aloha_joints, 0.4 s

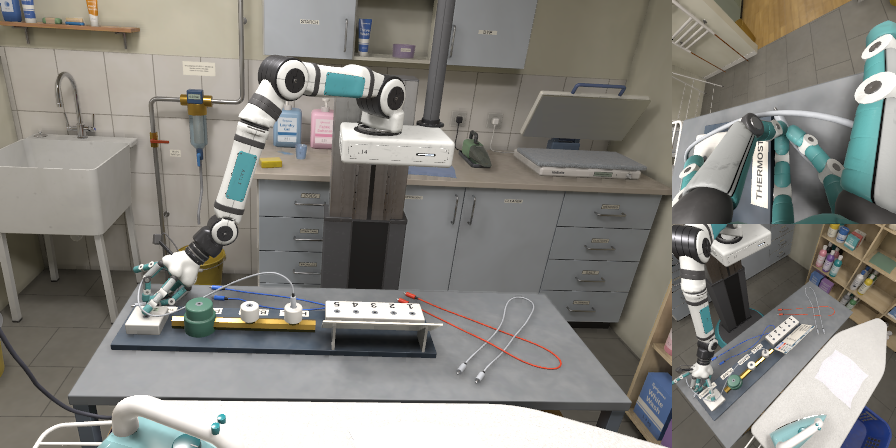R joints 51 73 86 -160 30 -6, 478 -586 18, 33 -69 -65, -24 60 -76, 2, tips 0 -7 143, 110 -35 132, 8 5 144, -8 7 145, -109 -35 132. Torso joints 892. Base. Camera 1527 -186 706, -91 5 -40, 3 100 6
[0.892, 1.283, 1.493, -2.789, 0.518, -0.111, 0.01, 0.000, -0.007, 0.143, 0.110, -0.035, 0.132, 0.008, 0.005, 0.144, -0.008, 0.007, 0.145, -0.109, -0.035, 0.132, 0.892, 0.000, 0.000, 0.000]

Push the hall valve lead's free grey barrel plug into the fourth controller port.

[0.893, 1.275, 1.501, -2.792, 0.522, -0.107, 0.00, 0.000, -0.008, 0.144, 0.100, -0.032, 0.139, 0.005, 0.007, 0.144, -0.005, 0.006, 0.144, -0.099, -0.032, 0.139, 0.892, 0.000, 0.000, 0.000]
